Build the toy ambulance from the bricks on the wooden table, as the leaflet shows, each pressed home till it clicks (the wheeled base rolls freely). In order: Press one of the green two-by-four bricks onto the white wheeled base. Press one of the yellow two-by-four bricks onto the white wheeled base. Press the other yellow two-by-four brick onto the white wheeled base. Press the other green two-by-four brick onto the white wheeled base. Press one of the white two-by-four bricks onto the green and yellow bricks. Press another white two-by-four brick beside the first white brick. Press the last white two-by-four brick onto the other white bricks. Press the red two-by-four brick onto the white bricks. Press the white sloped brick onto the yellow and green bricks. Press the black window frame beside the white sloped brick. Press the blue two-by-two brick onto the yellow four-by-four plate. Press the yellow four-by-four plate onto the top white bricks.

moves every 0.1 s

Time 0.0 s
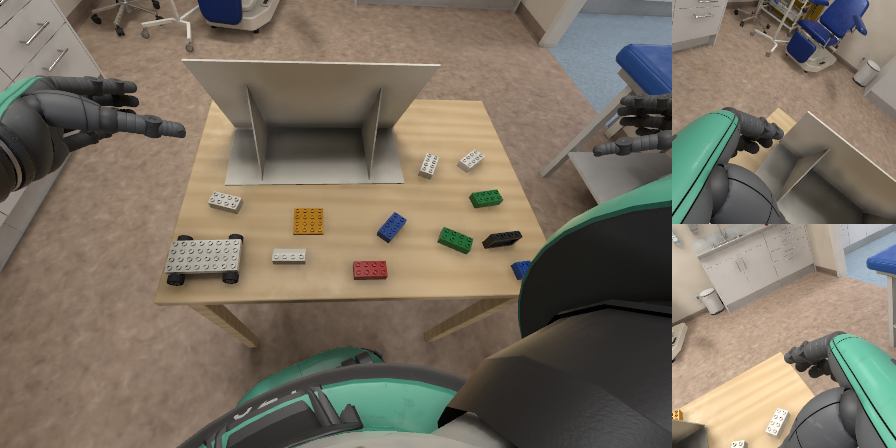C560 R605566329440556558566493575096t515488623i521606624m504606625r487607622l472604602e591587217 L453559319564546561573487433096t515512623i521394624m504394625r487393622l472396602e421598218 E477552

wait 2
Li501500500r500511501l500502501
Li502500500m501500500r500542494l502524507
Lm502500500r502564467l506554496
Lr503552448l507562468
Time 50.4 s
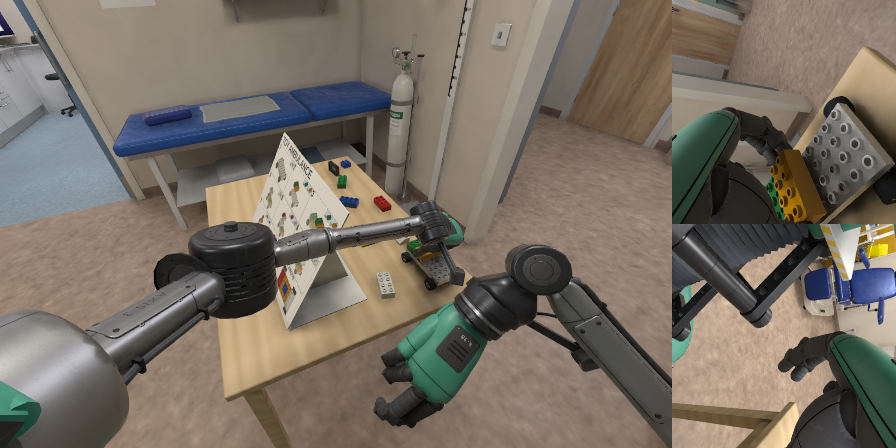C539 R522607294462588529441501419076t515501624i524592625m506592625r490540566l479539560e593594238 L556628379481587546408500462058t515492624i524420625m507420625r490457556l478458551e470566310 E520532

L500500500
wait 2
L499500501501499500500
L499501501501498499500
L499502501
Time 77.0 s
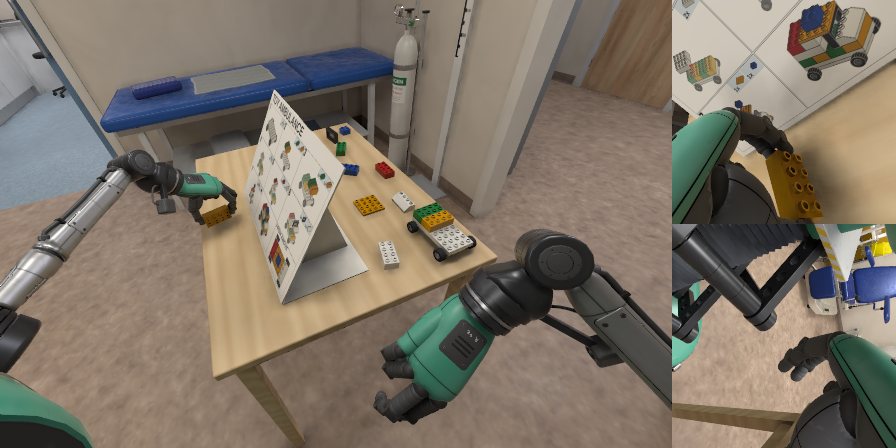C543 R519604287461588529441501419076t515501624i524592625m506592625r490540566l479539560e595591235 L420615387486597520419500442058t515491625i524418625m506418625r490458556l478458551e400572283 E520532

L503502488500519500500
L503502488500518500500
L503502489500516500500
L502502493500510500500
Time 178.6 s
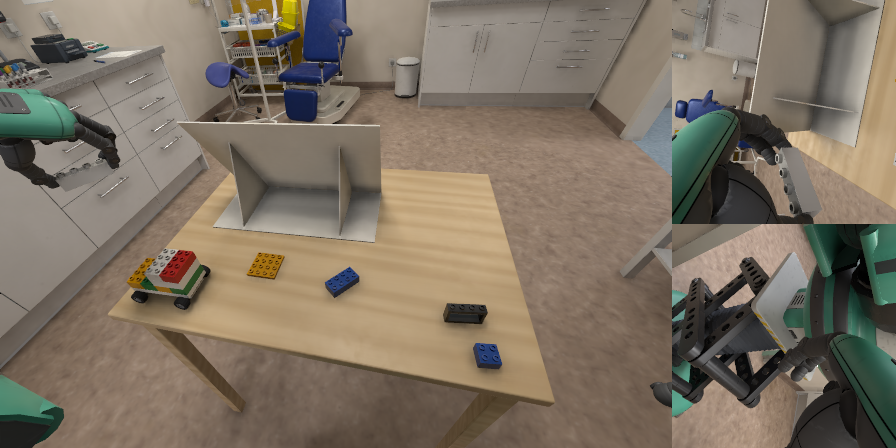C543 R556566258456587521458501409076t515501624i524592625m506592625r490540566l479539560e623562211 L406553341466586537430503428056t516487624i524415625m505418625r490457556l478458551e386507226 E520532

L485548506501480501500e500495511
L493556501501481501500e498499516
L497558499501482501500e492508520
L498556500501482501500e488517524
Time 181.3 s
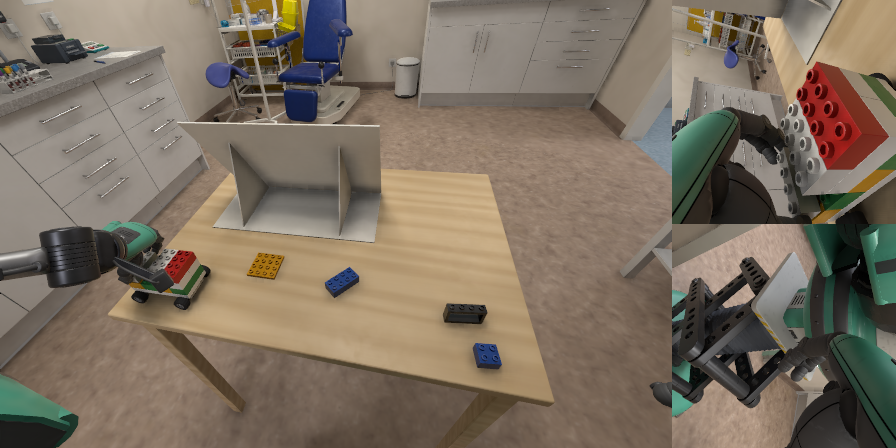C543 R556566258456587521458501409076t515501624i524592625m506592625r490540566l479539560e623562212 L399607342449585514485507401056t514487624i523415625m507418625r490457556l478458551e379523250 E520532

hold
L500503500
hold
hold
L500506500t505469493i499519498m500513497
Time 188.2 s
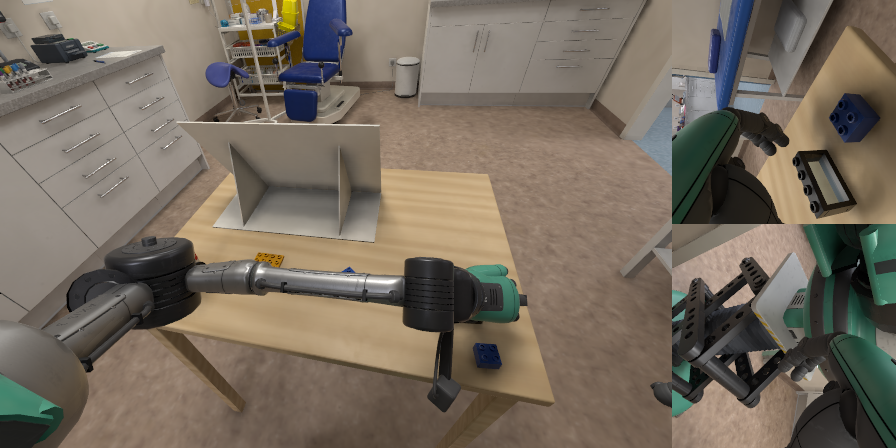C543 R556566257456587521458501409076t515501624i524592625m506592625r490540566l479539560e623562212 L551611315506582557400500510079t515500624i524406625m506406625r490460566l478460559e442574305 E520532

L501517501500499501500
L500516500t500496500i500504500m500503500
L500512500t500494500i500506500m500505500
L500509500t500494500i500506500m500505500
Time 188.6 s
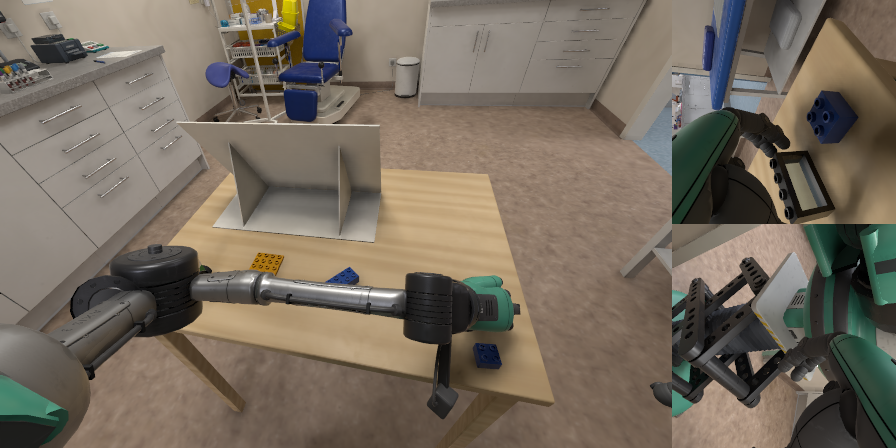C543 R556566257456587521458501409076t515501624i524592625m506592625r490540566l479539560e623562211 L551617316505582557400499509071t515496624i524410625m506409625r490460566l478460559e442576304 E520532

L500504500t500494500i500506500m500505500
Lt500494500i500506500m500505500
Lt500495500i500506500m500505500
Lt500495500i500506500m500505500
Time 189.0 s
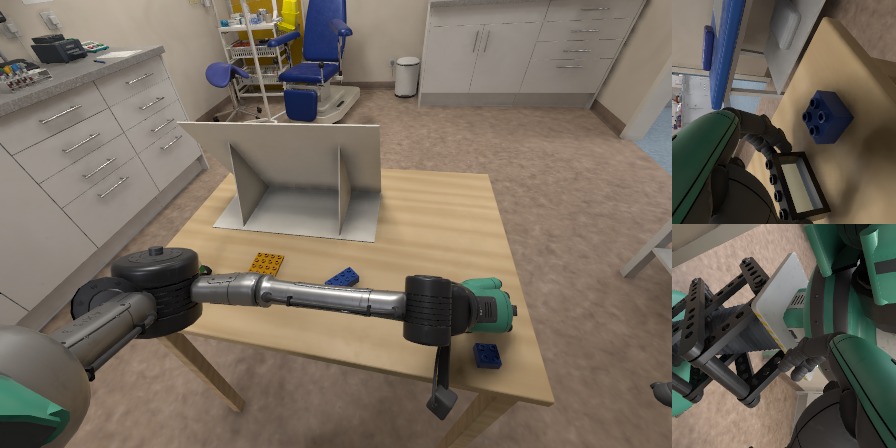C543 R556566258456587521458501409076t515501624i524592625m506592625r490540566l479539560e623562211 L551618316505582557400499509061t515492624i524416625m506415625r490460566l478460559e442577304 E520532

Lt500500501i500501500m500505500
L500500500t500495500i500502500m500502500
Lt501482499i499507500m500506499r500499498l500500498
Lt502471496i499513499m500510498r500500497
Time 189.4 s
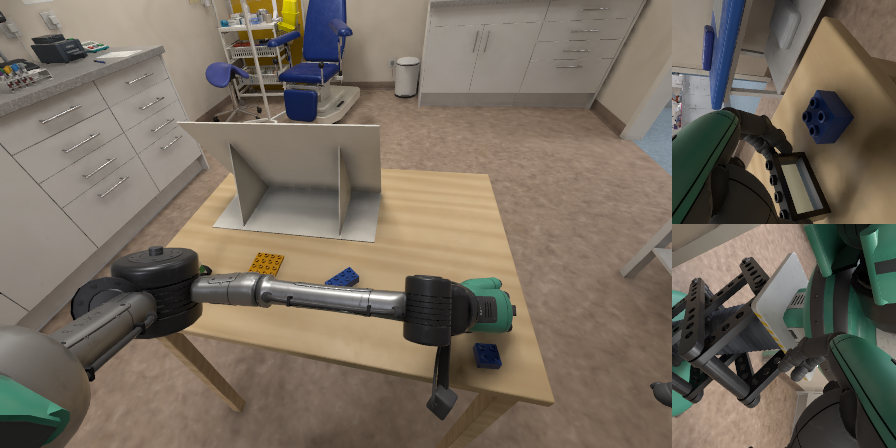C543 R556566258456587521458501409076t515501624i524592625m506592625r490540566l479539560e623562211 L551618316505582557400499509059t515491624i524416625m506416625r490460565l478460558e442577304 E520532

Lt502469495i499515499m500513498l501500497
L500497499t502469494i499516498m500514497r500500497
L500493500i499517498m500515497r500500497l501499498
L500487500r500500497l501499498
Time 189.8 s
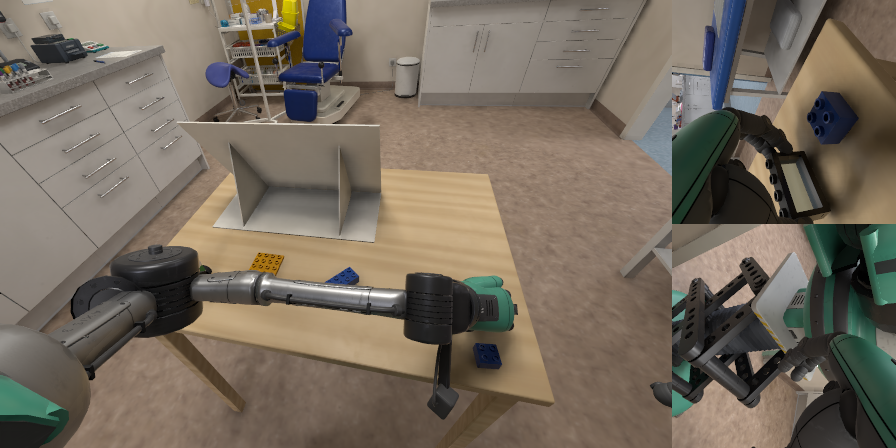C543 R556566257456587521458501409076t515501624i524592625m506592625r490540566l479539560e623562211 L551616316505582557400499509058t515489624i524417625m506416625r490460561l479460556e442577304 E520532

L500483500r500500497l500500498
L500483500l500500498
L500484500r500499497l500500498
L500490500
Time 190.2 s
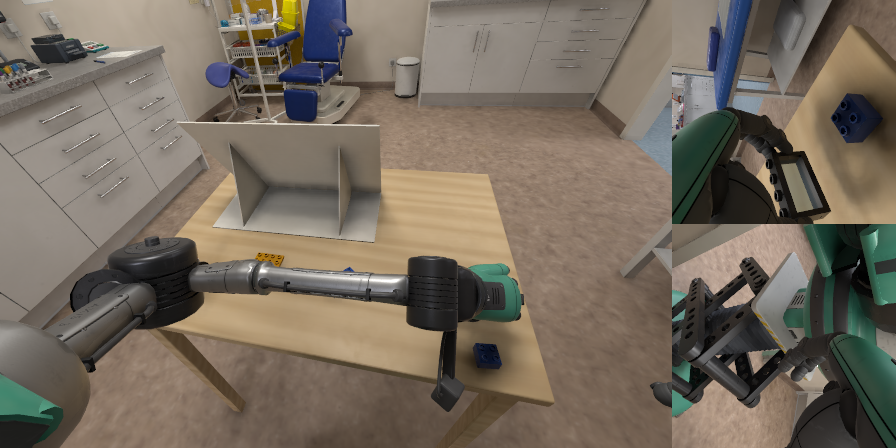C543 R556566258456587521458501409076t515501624i524592625m506592625r490540566l479539560e623562211 L551609316505582557400500509058t515489624i524417625m506416625r491460558l479460553e442574305 E520532

Ll500499498
hold
Lr499499499
L498499500
L489496505500497500500
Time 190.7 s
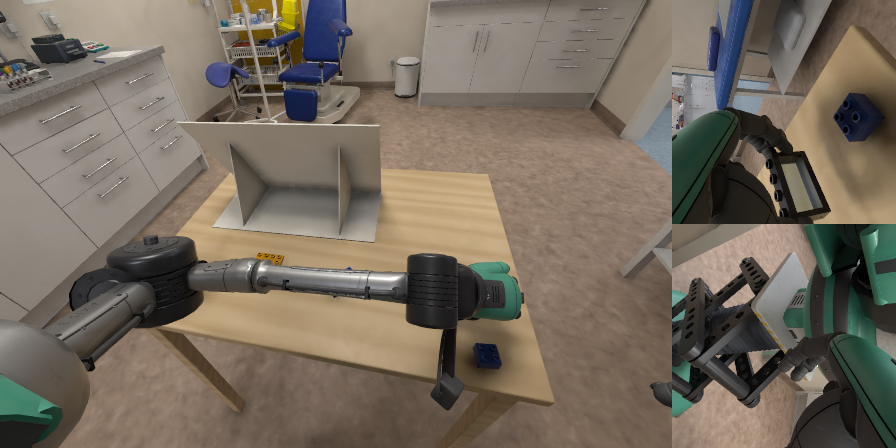C543 R556566257456587521458501409076t515501624i524592625m506592625r490540566l479539560e623562211 L551609316504582557400499508058t515489624i524417625m506416625r490458557l478459551e442574306 E520532

L479492512500493500500r500499499
L469489517500489500500e476491500
L462486521500487500500
L458483523500486500500
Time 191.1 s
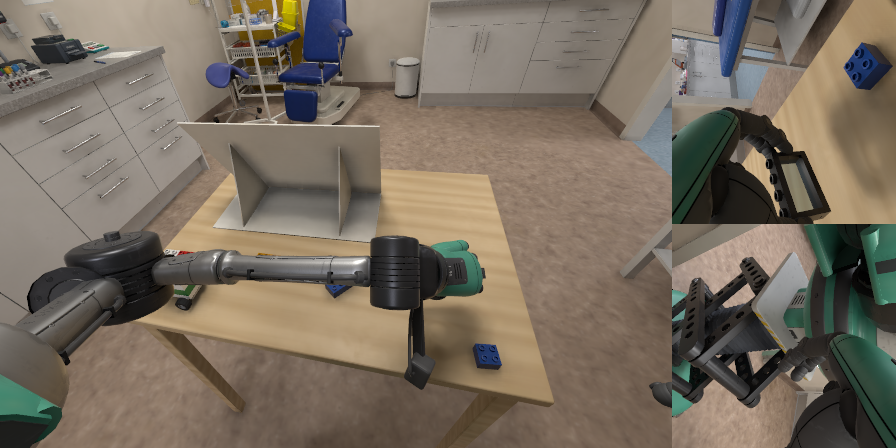C543 R556566258456587521458501409076t515501624i524592625m506592625r490540566l479539560e623562211 L539605323497582557400500495058t515489624i524417625m506416625r490458556l478459551e433571305 E520532

L457481524500486500500
L457480524500485500500
L458479523500485501500
L457479522500485501500
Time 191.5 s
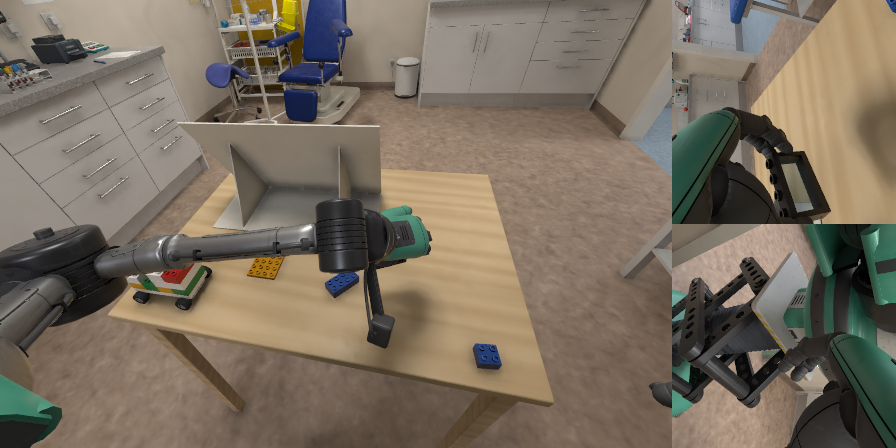C543 R556566258456587521458501409076t515501624i524592625m506592625r490540566l479539560e623562211 L518595334483582555404500471058t515489624i524417625m506416625r490458556l478459551e420566303 E520532

L456480522500485501500e472481493
L454483520500485500500
L453485519500485500500
L451490516500486501500
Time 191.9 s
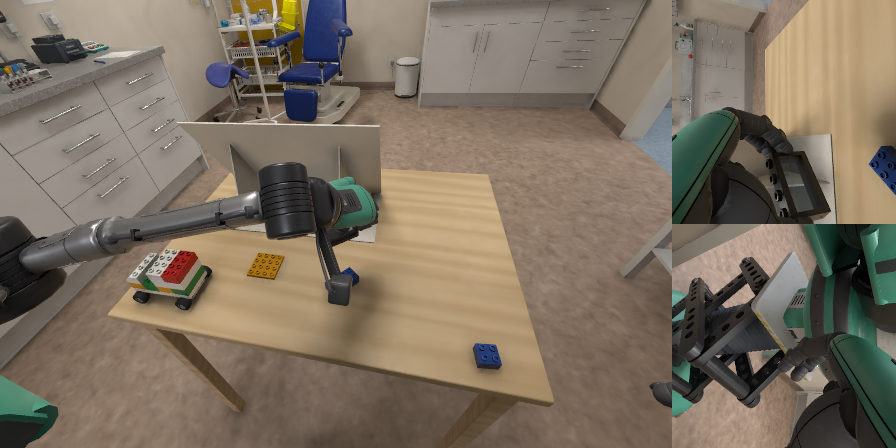C543 R556566258456587521458501409076t515501624i524592625m506592625r490540566l479539560e623562211 L500589341474582550412500453058t515489624i524417625m506416625r490458556l478459551e407558298 E520532

L450493514500486501500
L449496512500485500500
L448498511500485500500
L448500510500485501500
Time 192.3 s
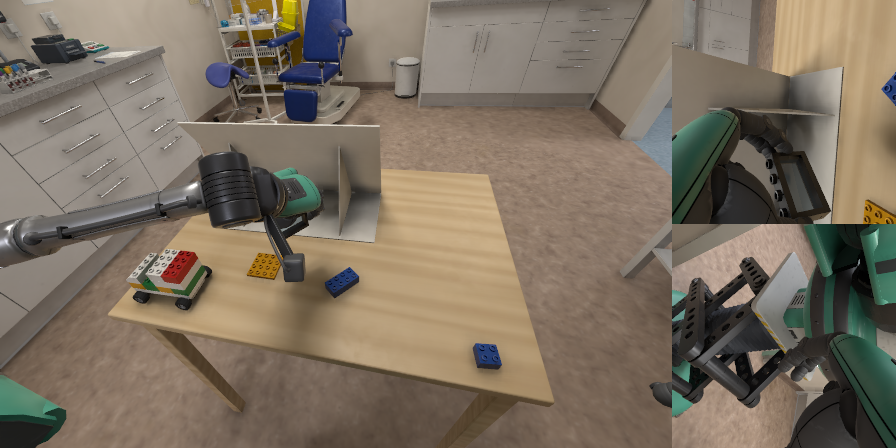C543 R556566258456587521458501409076t515501624i524592625m506592625r490540566l479539560e623562211 L475587347462582543425500434058t515489624i524417625m506416625r490458556l478459551e394551288 E520532

L448500509500485500500
L448500507500485500500
L447500504500485501500
L447501501500485501500t503470494r500499500
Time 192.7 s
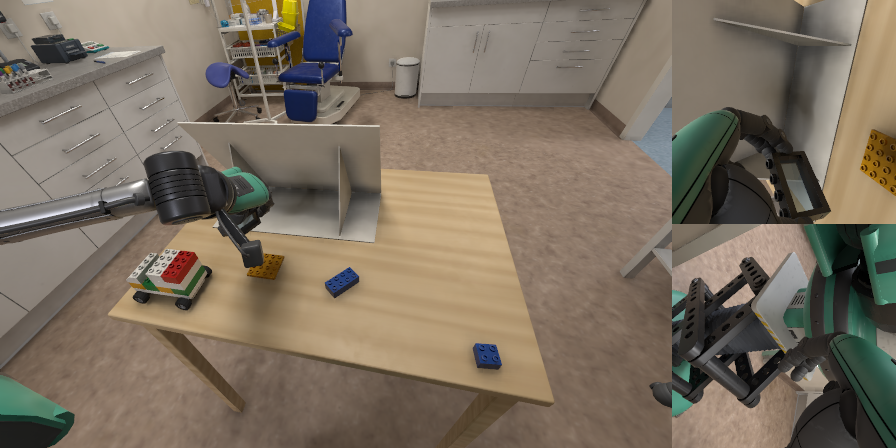C543 R556566258456587521458501409076t515501624i524592625m506592625r490540566l479539560e623562211 L452587349453582533442500419058t515489624i524417625m506416625r490458556l478459551e385541276 E520532

L447501499500485500500
L447501497500486500500
L447501495500486500500e491479468
L449502493500486500500
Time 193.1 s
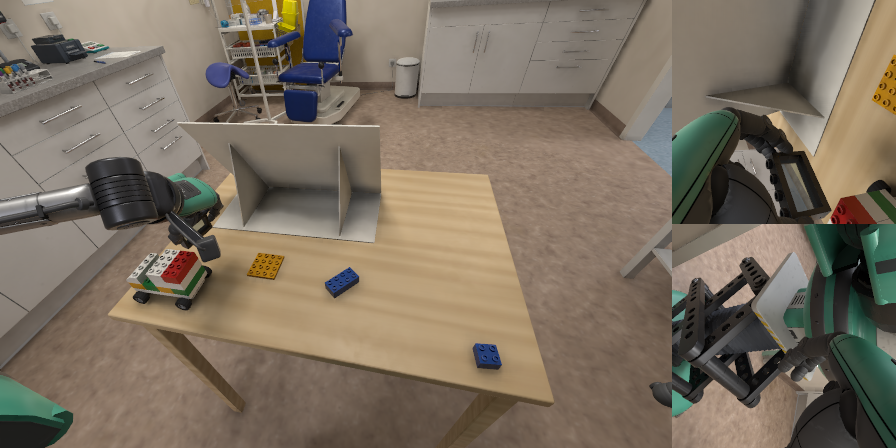C543 R556566258456587521458501409076t515501624i524592625m506592625r490540566l479539560e623563211 L429588347448582523460500408058t516489624i524417625m506416625r490457556l478459551e380531262 E520532

L452502492500486500500
L457504492499488501500
L464505493499489500500
L471506493500491500500
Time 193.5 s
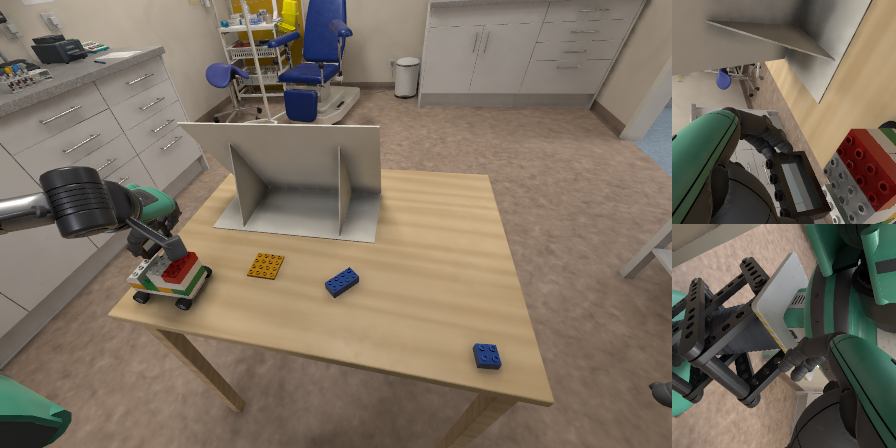C543 R556566258456587521458501409076t515501624i524592625m506592625r490540566l479539560e623563211 L411590343445583513476500403058t516489624i524417625m506416625r490457556l478459551e379524252 E520532

L477507494500493500500
L483506495500496501500
L489505496500498501500
L496503498
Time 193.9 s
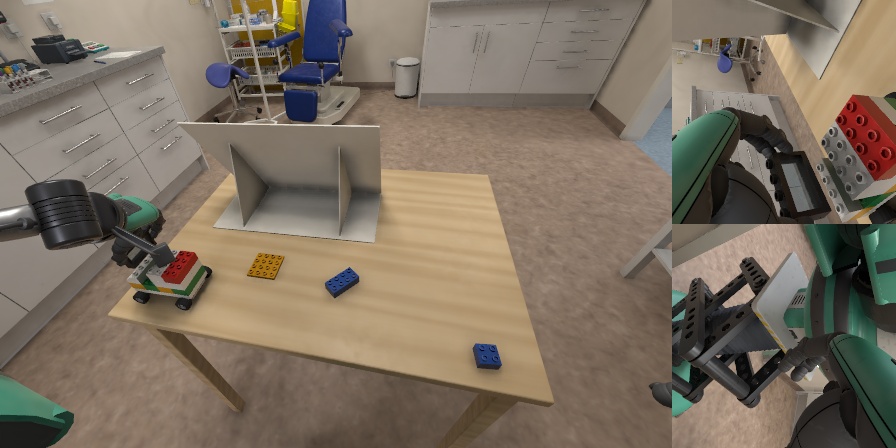C543 R556566258456587521458501409076t515501624i524592625m506592625r490540566l479539560e623563211 L405593341444582510482500402058t516489624i524417625m506416625r490457556l478459551e379522249 E520532

L499501499
hold
hold
L500507500
L501515501
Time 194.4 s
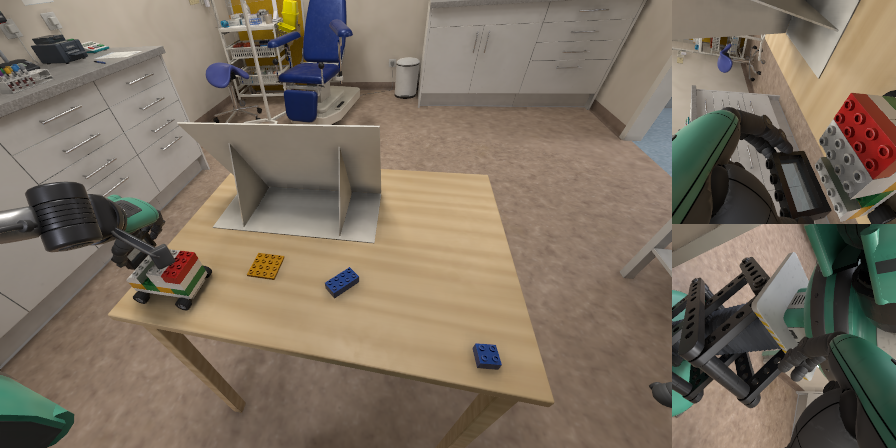C543 R556566258456587521458501409076t515501624i524592625m506592625r490540566l479539560e623563211 L405593341444582510482500402058t516489624i524417625m506416625r490457556l478459551e379522249 E520532

L501520501500501500500
L501520500
L500516500
L500511500
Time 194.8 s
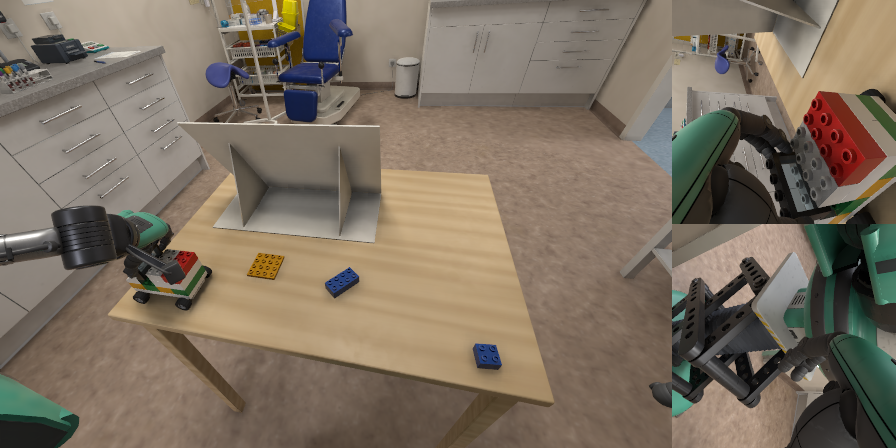C543 R556566258456587521458501409076t515501624i524592625m506592625r490540566l479539560e623563211 L405602341444582511481500402058t516489624i524417625m506416625r490457556l478459551e379524253 E520532

L500506500
hold
hold
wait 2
L499500499500500501500
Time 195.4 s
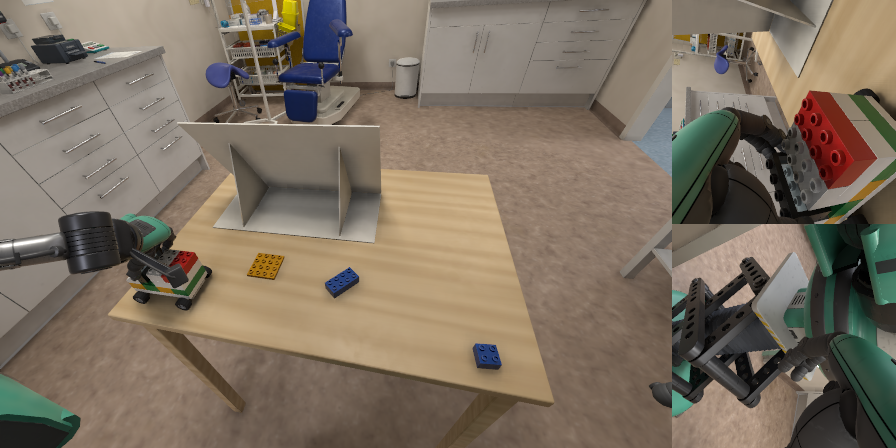C543 R556566258456587521458501409076t515501624i524592625m506592625r490540566l479539560e623562211 L405604341444582511481500402058t516489624i524417625m506416625r490457556l478459551e379525253 E520532

L498501499
L499502500
L500502500
L500503500
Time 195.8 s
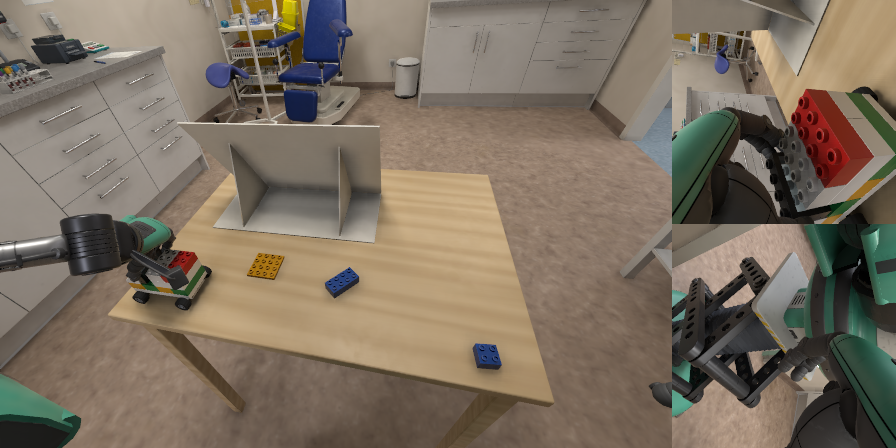C543 R556566258456587521458501409076t515501624i524592625m506592625r490540566l479539560e623562211 L405604341443582511481499402058t516489624i524417625m506416625r490457556l478459551e379525254 E520532

L500504500
hold
hold
L500503500500500500500
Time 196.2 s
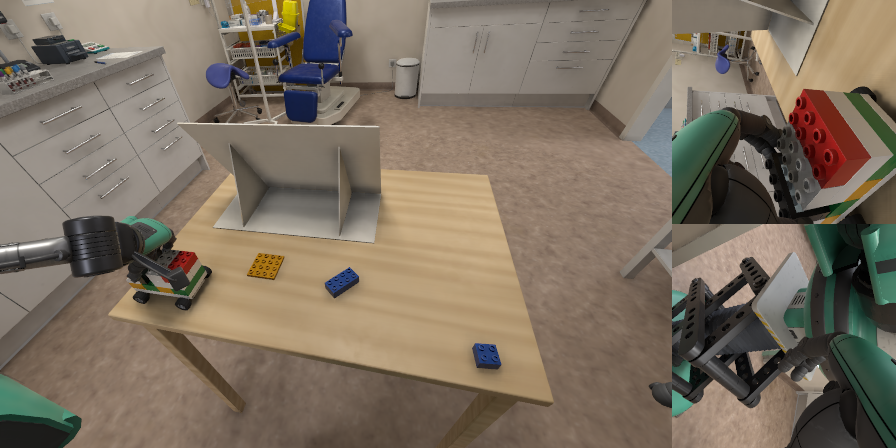C543 R556566258456587521458501409076t515501624i524592625m506592625r490540566l479539560e623563212 L405605341443581511481500402058t515489624i524417625m506417625r490457556l478459551e379525254 E520532

hold
hold
hold
hold
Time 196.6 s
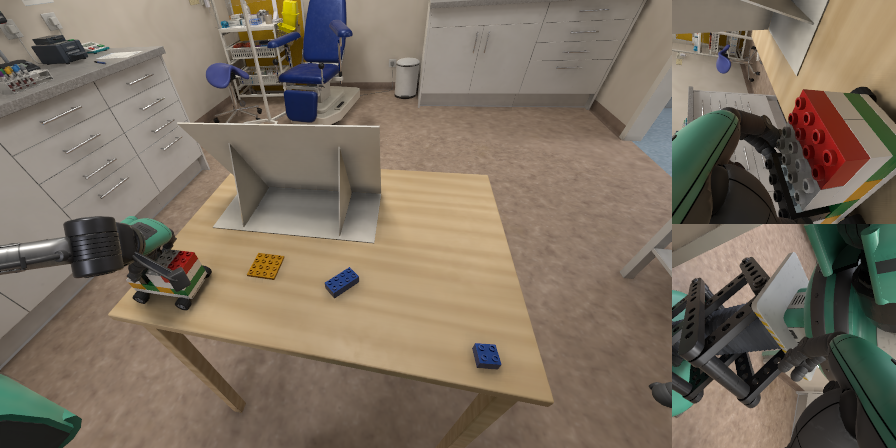C543 R556566258456587521458501409076t515501624i524592625m506592625r490540566l479539560e623563212 L405605341443581511481500402058t515490624i524417625m506417625r490457556l478459551e379525254 E520532

L500505500t503468494
L500508500
L501510499t504467493i499517498m500516497
L501510499
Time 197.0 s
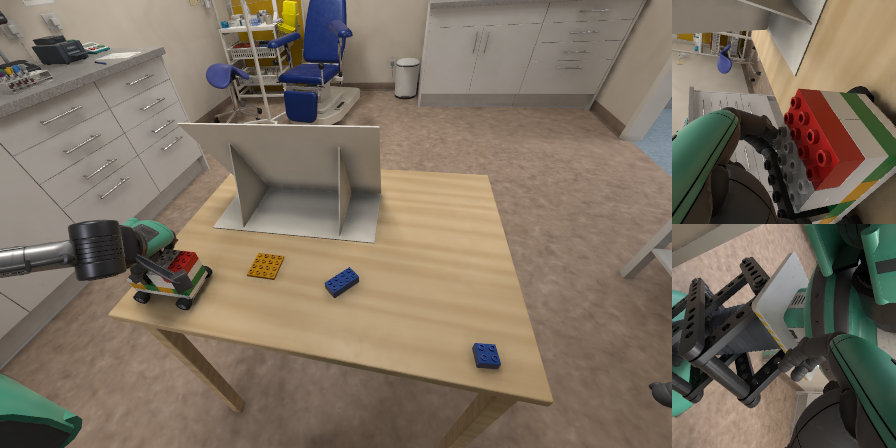C543 R556566258456587521458501409076t515501624i524592625m506592625r490540566l479539560e623563212 L405606342443581512481501402058t514490624i523417625m506417625r490457556l478459551e379526255 E520532

hold
hold
L499509500
hold
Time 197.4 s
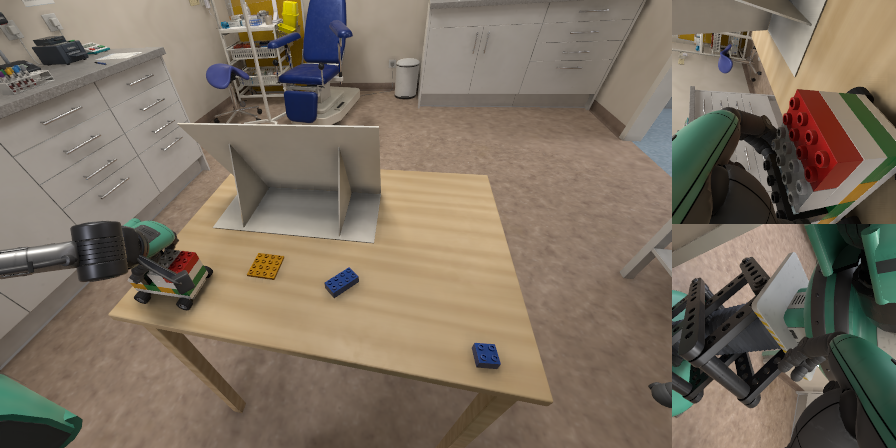C543 R556566258456587521458501409076t515501624i524592625m506592625r490540566l479539560e623563212 L405606342443581512481501402058t513490624i523417625m506417625r490457556l478459551e379526256 E520532

hold
L499506500
L499503500t503474497i499513499m500512498
L498502500t501491500i500504500m500504500
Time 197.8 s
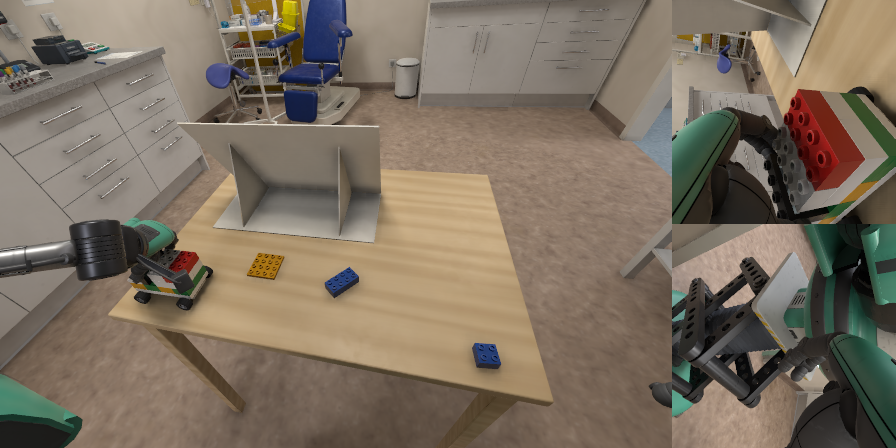C543 R556566258456587521458501409076t515501624i524592625m506592625r490540566l479539560e623563212 L405606341443581511481500402058t513490624i523417625m506417625r490457556l478459551e379526255 E520532

L499501500t499500500i500499500m500499500
Lt500501500i500499500
Lt500501500i500498500m500498500
Lt500502500i500498500m500498500
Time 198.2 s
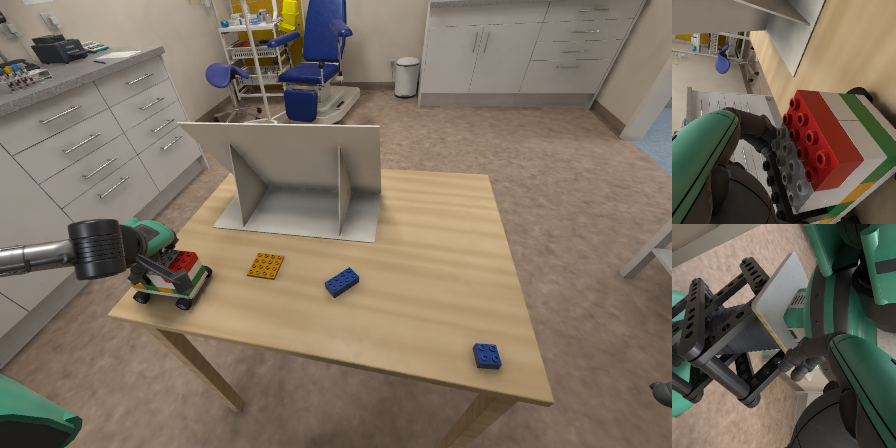C543 R556566258456587521458501409076t515501624i524592625m506592625r490540566l479539560e623562211 L405606341443581511481500402063t513493624i523415625m505415625r490457556l478459551e379526255 E520532

Lt500506500i500494500m500494500r500501501l500501501
Lt501508500i500492500m500492500r500500503l500501504
Lt502505500i500495500m501495500r500501504l500501503
Lr500501503l501501506
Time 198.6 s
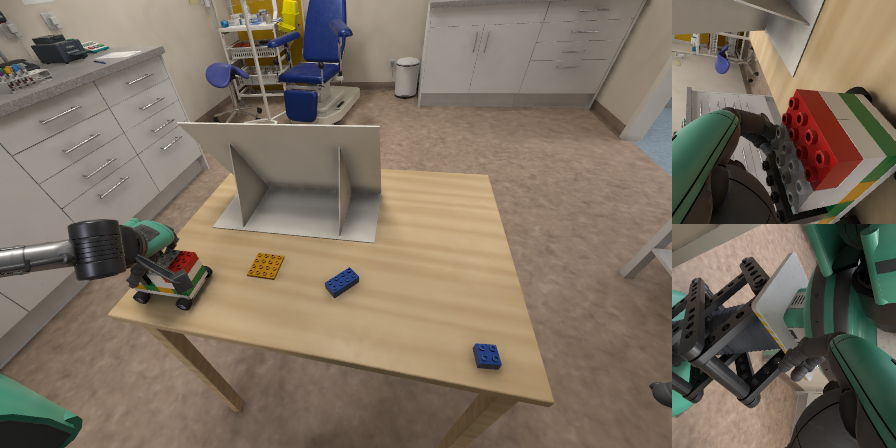C543 R556566258456587521458501409076t515501624i524592625m506592625r490540566l479539560e623562211 L405606341443581511481500402076t514499624i523408625m506408625r490458560l478460554e379526255 E520532

L500497500t501496500i500504500m501503500r500502507l501501505
L504488500t501490500i500509500m500509500
L510478500t501487500i500513500m500512500
L524475500499499497500t500498500i500501500m500501500l500500501
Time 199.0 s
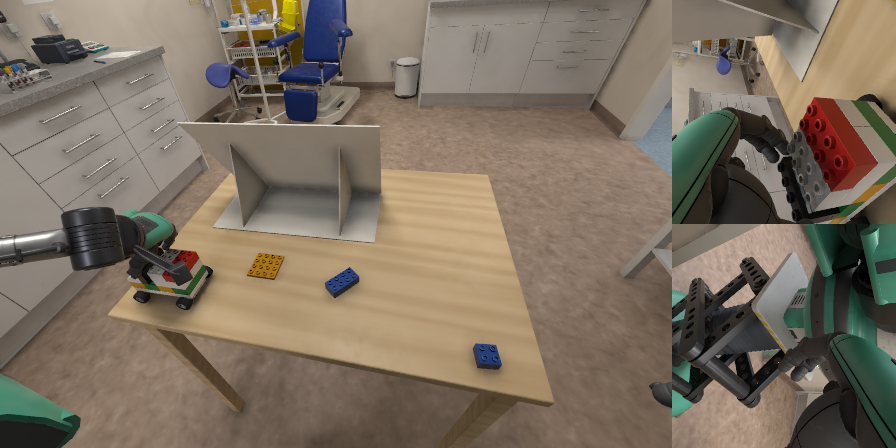C543 R556566258456587521458501409076t515501624i524592625m506592625r490540566l479539560e623562211 L408600341443582511481500402057t515490624i523418625m506417625r490460566l479461559e379525254 E520532

L537478501499499494500t500492500i500502500m500501499r500500499l500500499
L547486502499500493500t501480497i500509499m500509498r500500497l500500498
L551493502498500493500t500499500i500502500m500503500r500500501l500500501
L553497502498499492500t500501500i500503500m500504501l500500501
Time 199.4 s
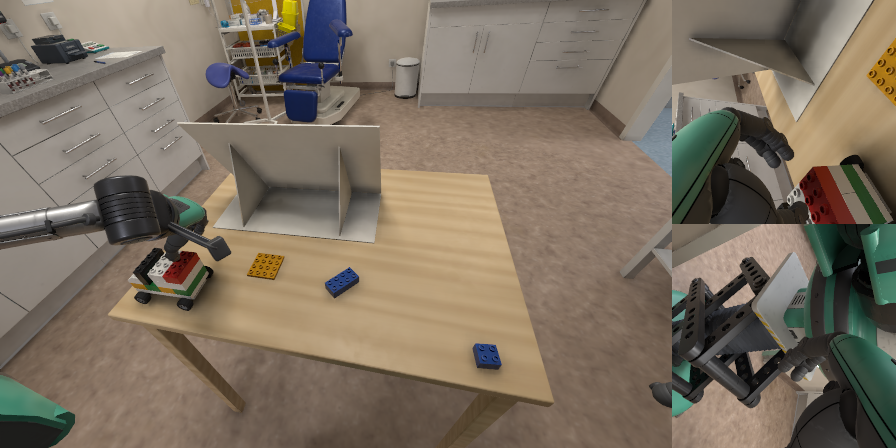C543 R556566258456587521458501409076t515501624i524592625m506592625r490540566l479539560e623562211 L429595342452588508482500402044t515480624i523422625m506421625r490460565l479461559e380531262 E520532

L553498502499499492500r500500502
L552499502499499492500
L552499501498499492500
L552499499498499492500
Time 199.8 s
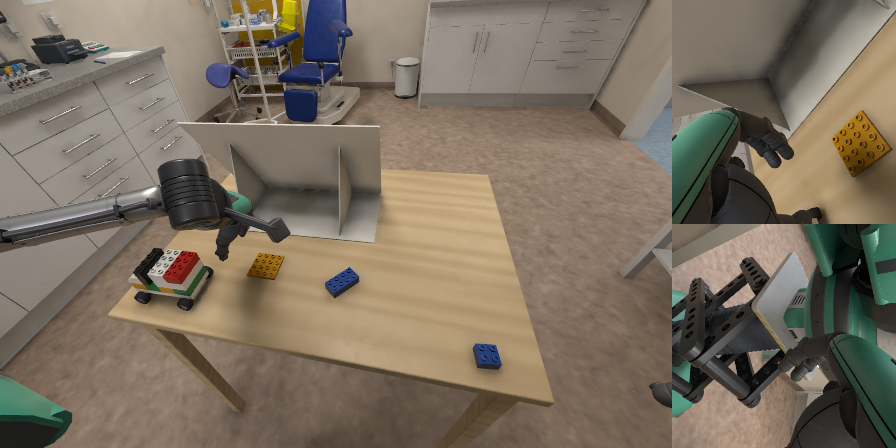C543 R556566258456587521458501409076t515501624i524592625m506592625r490540566l479539560e623562211 L452595342463593506483499401048t515485624i523422625m506422625r490460566l478461559e386543278 E520532

L552499497499500491500e525522533
L552499494499500491500e527519531
L552499492499499492500e530519530
L551500489499499492500e531519527
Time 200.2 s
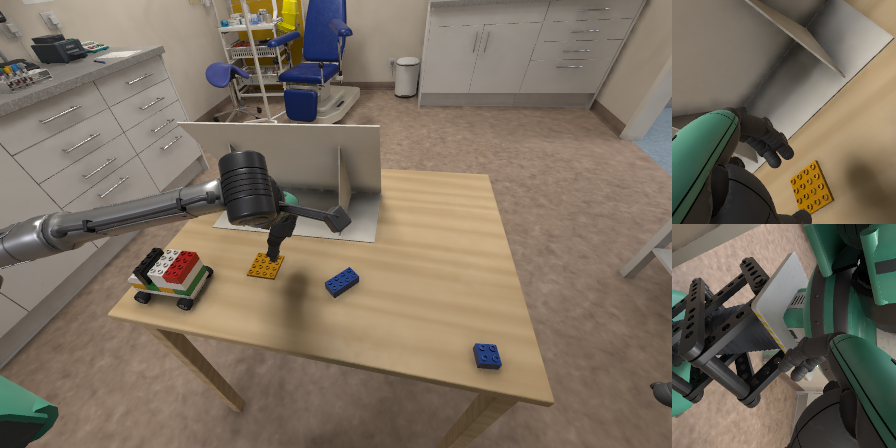C543 R556566258456587521458501409076t515501624i524592625m506592625r490540566l479539560e623563211 L474595340475597504485500401048t515485624i523422625m506422625r490460566l478461559e398552291 E520532

L551500488499499492500e533518525
L550500486499499492500
L550499486499500491500
L550501485499500491500
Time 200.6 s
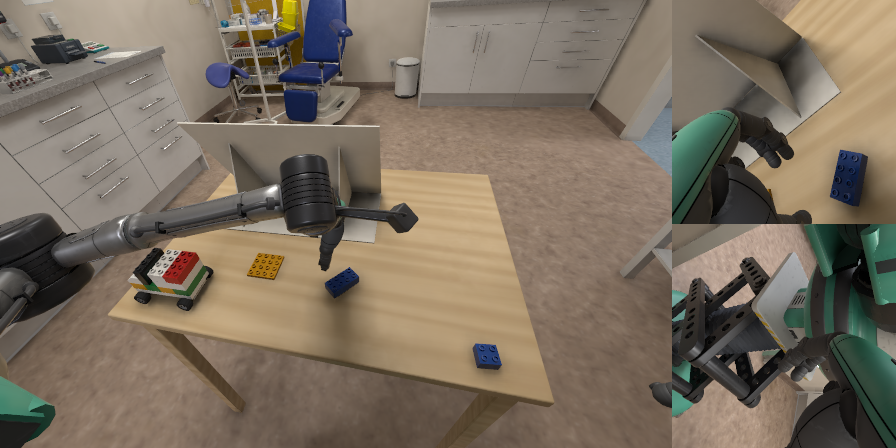C543 R556566258456587521458501409076t515501624i524592625m506592625r490540566l479539560e623562211 L496595334487599502485500401048t515485624i523422625m506422625r490460566l478461559e413560301 E520532

L549502483499499492500
L548504480499499492500e538513513
L547505478499500491500e537512509
L546508477499500491500e536514505
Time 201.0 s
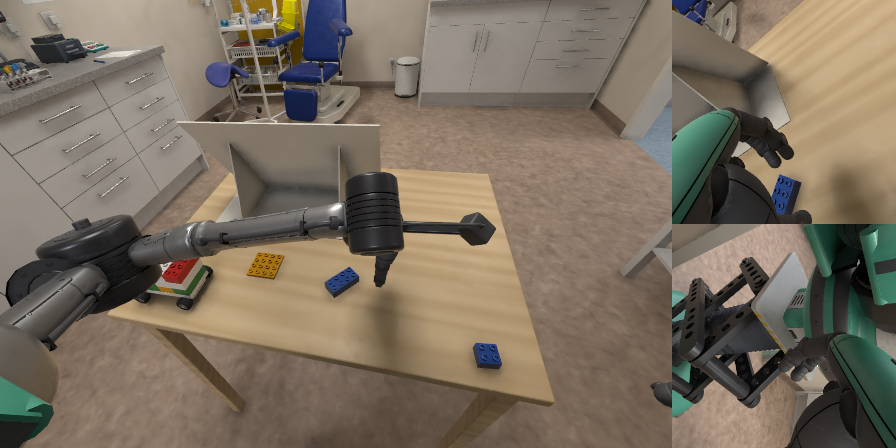C543 R556566257456588521458501409076t515501624i524592625m506592625r490540566l479539560e623562211 L518596325499600500486500401048t515485624i523422625m506422625r490460566l478461559e429566307 E520532

L544510475499499491500e536516501
L542512473499499492500e535516499
L541513471499499492500e533516496
L540514472499499491500e531515494
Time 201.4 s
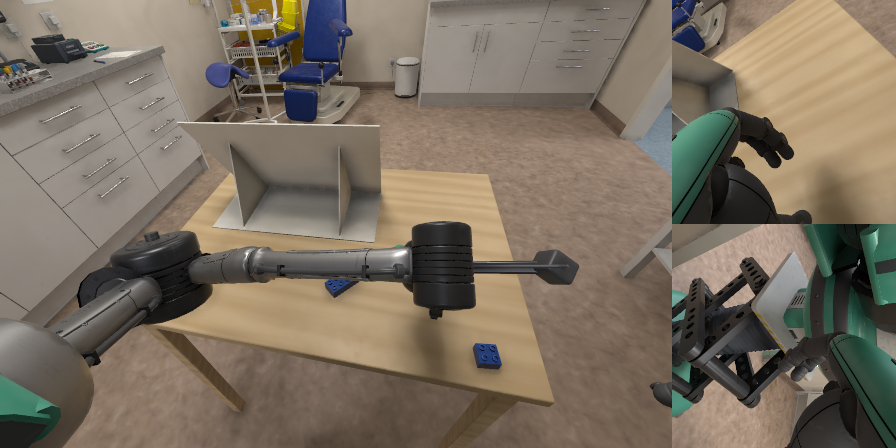C543 R556566258456587521458501409076t515501624i524592625m506592625r490540566l479539560e623562211 L534601315510600499488500401048t515485624i523422625m506422625r490460566l478461559e445573306 E520532

L537514473499500492500
L532514475499500493500
L527513479500499493500
L521512482500499494500
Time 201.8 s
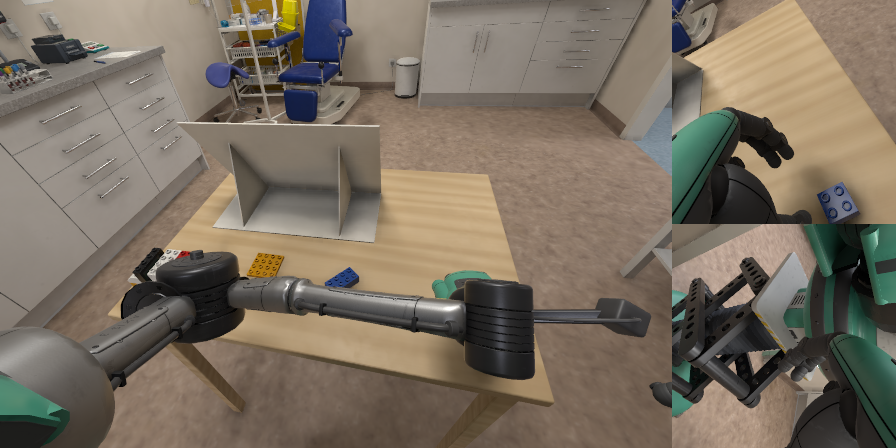C543 R556566258456587521458501409076t515501624i524592625m506592625r490540566l479539560e623562211 L549607305520598498489500401048t515485624i523422625m506422625r490460566l478461559e456579303 E520532

L516510485500500496500
L511509489
L507507493500500499500
L503503496
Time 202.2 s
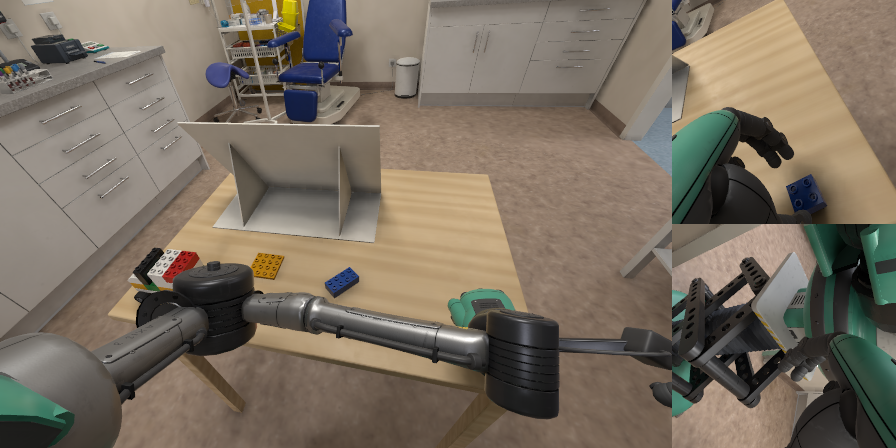C543 R556566258456587521458501409076t515501624i524592625m506592625r490540566l479539560e623562211 L554611299524597498489500401048t515485624i523422625m506422625r490460566l478461559e460582300 E520532

hold
hold
L500507500e499500501
L501514500e498502499
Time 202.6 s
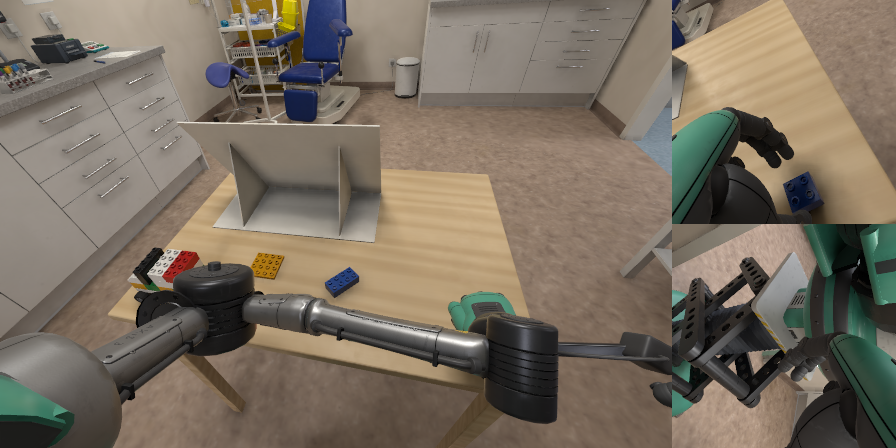C543 R556566258456587521458501409076t515501624i524592625m506592625r490540566l479539560e623562211 L555613299524597498489500401048t515485624i523422625m506422625r490460566l478461559e460582300 E520532

L501517501499499500500e498504497
L501515500t500497500i500502500m500503500e498504497
L500513500t500495500i500505500m500505500
L500509500m500505500
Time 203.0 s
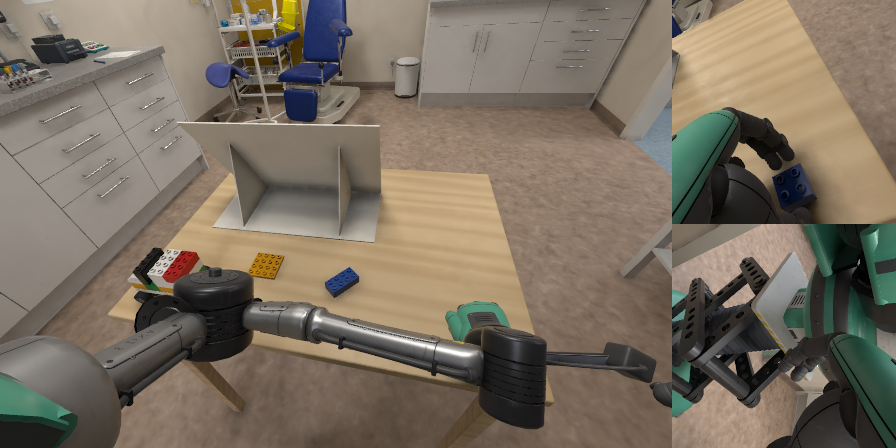C543 R556566258456587521458501409076t515501624i524592625m506592625r490540566l479539560e623562211 L555620299524597497490499401042t515482624i523425625m506425625r490460566l478461559e459583299 E520532

L500505500t500496500i500505500m500505500
Lt500496500i500504500m500505500
Li500504500m500505500
Lt500497500i500504500m500505500
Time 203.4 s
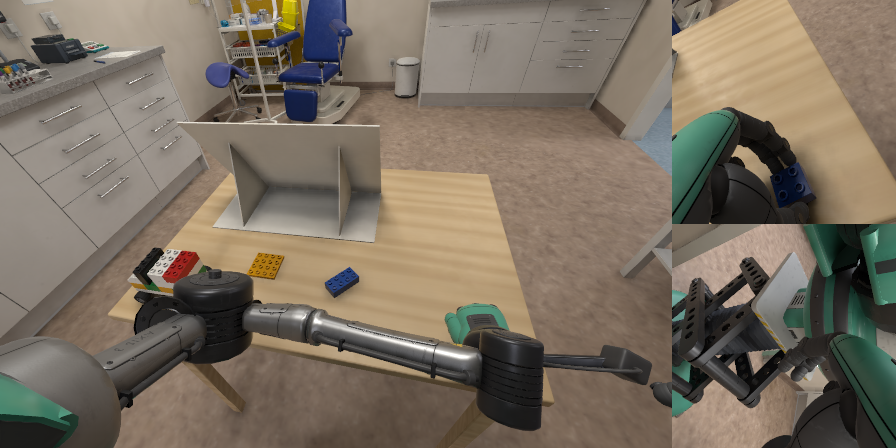C543 R556566258456587521458501409076t515501624i524592625m506592625r490540566l479539560e623562211 L555621299524597497490499401032t515478624i523430625m506431625r490460566l478461559e459584299 E520532

Lt500497500i500504500m500505500
Lt500496500i500504500m500505500
Lt499501500i500505500m500500499
Lt500494499i500502499m500503498
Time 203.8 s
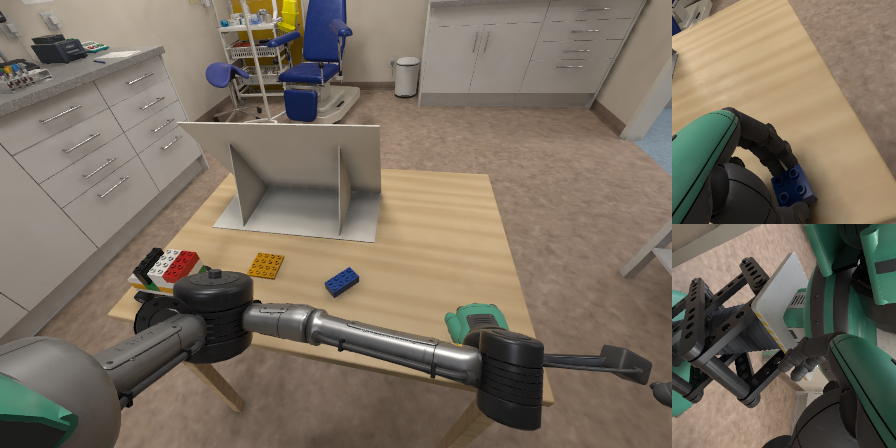C543 R556566258456587521458501409076t515501624i524592625m506592625r490540566l479539560e623562211 L555620299524597497490499401030t515478625i524434626m506433625r490460566l478461559e459584299 E520532

L500499500t501483496i499506498m500508497r500500497l501500498
L500497500t503472492i499510497m499513496
L500493500t503471491i499512497m499514495r500500497l501500497
L500487499i499514496m499515494r500500497
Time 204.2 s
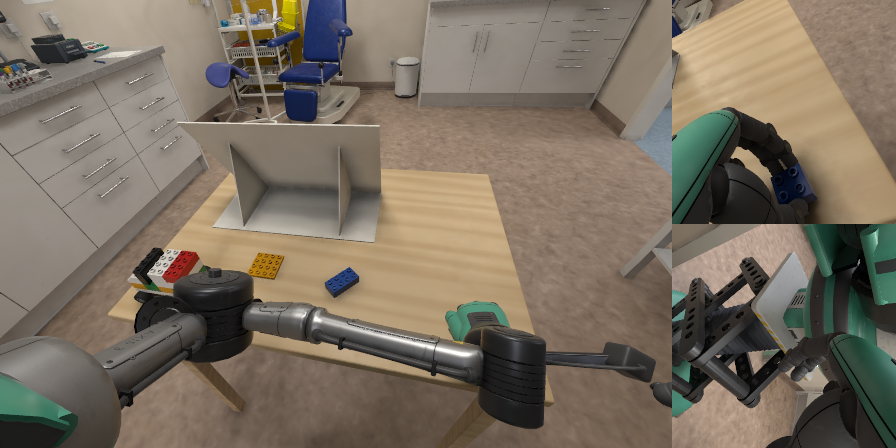C543 R556566258456587521458501409076t515501624i524592625m506592625r490540566l479539560e623562211 L555619299524597497490499401026t516475624i524434625m506434625r490460563l479461557e459584299 E520532

L500483499i498514496r500500497l501500497
L500482500r500500497
L499484500t502472490r500500497l500500498
L500490500l500500498
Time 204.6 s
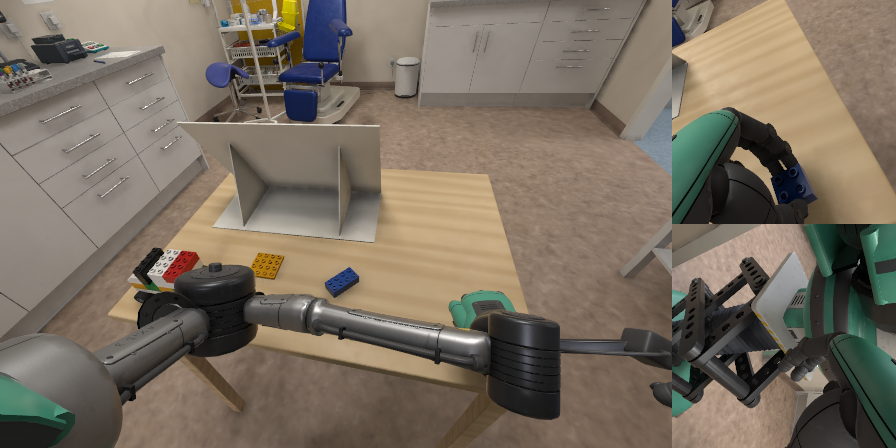C543 R556566258456587521458501409076t515501624i524592625m506592625r490540566l479539560e623562211 L555612299524597497490500401026t516475624i523434625m506434625r491460560l479461554e460582300 E520532

Lr500499497l500500498
hold
hold
L490496507r499499499l500499499e489495505
L480492516500501500500e476492509
